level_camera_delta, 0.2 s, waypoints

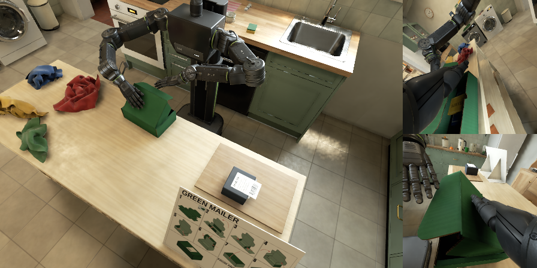R -298 830 846, 40 88 28, 50 5 -86, 25, tips 46 87 62, 23 120 81, 3 129 85, -15 121 82, -33 104 71. L -126 822 896, -17 98 3, 96 17 -20, 25, tips 47 -87 62, 22 -121 81, 3 -129 86, -15 -121 82, -33 -103 71. Base. Camera 1769, 4 81 59, 100 -5 0

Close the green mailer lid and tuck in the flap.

R500501500500500500499t500500500i501497503m500500500r500500500l500501499 L500500500500500500499t501500500i500500500m500500500r500500500 B500500500
